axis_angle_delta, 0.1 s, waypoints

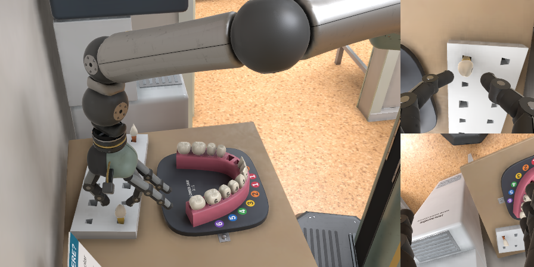R 336 -1 271, 0 0 -100, 0 100 0, 126, tips 0 -75 145, 23 74 147, 0 74 147, -23 74 147. L 597 395 95, 1 0 -100, 99 12 1, 31, tips 0 25 145, 23 -103 129, 0 -24 147, -23 -98 133. Camera 364 1017 790, 9 -77 -63, -99 -12 2

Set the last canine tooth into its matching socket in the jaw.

right position: 0.1 0.0 0.0; rotation: 0.63 -0.68 -0.36 0.1
left position: -0.2 -0.3 -2.0; rotation: -0.30 -0.48 -0.83 0.2; gripper: 3.2; thumb: 0.0 0.0 0.0; index: 0.0 0.0 0.0; middle: 0.0 0.0 0.0; ring: 0.0 -0.5 -0.5
